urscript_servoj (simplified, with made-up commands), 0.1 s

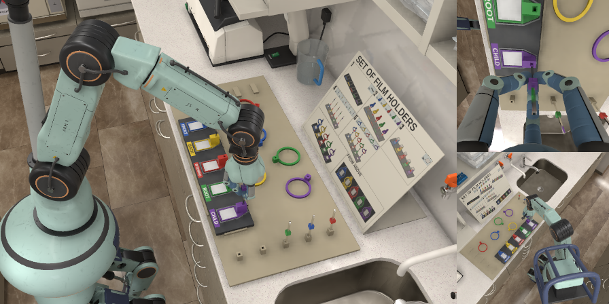R joints 23 9 107 9 56 -1, 395 -153 108, 2 6 -100, 89 -45 -1, 0, tips 0 -10 145, 7 5 145, -4 2 144. Torso joints 225. Base. Camera 145 -868 1086, 19 65 -74, 96 -29 -1
servoj([0.4094, 0.1539, 1.8590, 0.1596, 0.9833, -0.0222])
rq_move(255)
set_thumb([0.000, -0.010, 0.145])
set_index([0.007, 0.005, 0.145])
set_middle([-0.004, 0.002, 0.144])
set_torso([0.225])
set_base([0.000, 0.000, 0.0000])

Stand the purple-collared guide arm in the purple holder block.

servoj([0.4159, 0.1582, 1.8726, 0.1774, 0.9582, -0.0216])
set_thumb([0.000, -0.006, 0.144])
set_index([0.004, 0.000, 0.142])
set_middle([-0.003, 0.002, 0.143])
